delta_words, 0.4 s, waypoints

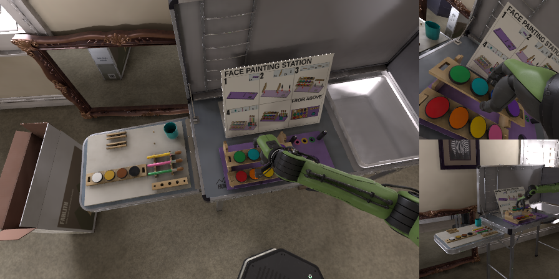R 167 787 295, -1 100 4, -17 -4 98, 47, tips 15 15 124, 24 78 125, 6 78 125, -10 43 56. Base. Camera 1691, -2 91 41, 100 2 0

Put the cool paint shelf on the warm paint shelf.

R down 18 away 1 tipnear 2 cw 1 tipright 2 close 15t502524495i499488498m499488497r500500500 B500500500
